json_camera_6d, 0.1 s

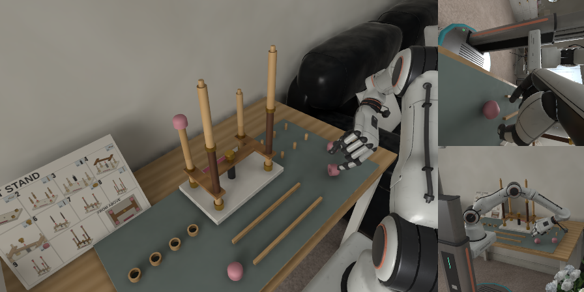R 425 43 954, -61 62 49, 4 64 -77, 37, tips 21 26 176, 21 107 178, 9 62 105, -14 57 94, -31 56 84. Base. Camera 781, -9 -76 -65
{"arm": {"position": [0.425, 0.043, 0.954], "rotation": [0.789, 0.453, 0.414, 0.039, 0.637, -0.770], "gripper": 0.037, "thumb": [0.021, 0.026, 0.176], "index": [0.021, 0.107, 0.178], "middle": [0.009, 0.062, 0.105], "ring": [-0.014, 0.057, 0.094], "little": [-0.031, 0.056, 0.084]}, "base": [0.000, 0.000, 0.000]}

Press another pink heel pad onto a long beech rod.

{"arm": {"position": [0.426, 0.051, 0.961], "rotation": [0.788, 0.451, 0.419, 0.038, 0.643, -0.765], "gripper": 0.037, "thumb": [0.021, 0.026, 0.176], "index": [0.021, 0.107, 0.178], "middle": [0.009, 0.062, 0.105], "ring": [-0.014, 0.057, 0.094], "little": [-0.030, 0.056, 0.084]}, "base": [0.000, 0.000, 0.000]}
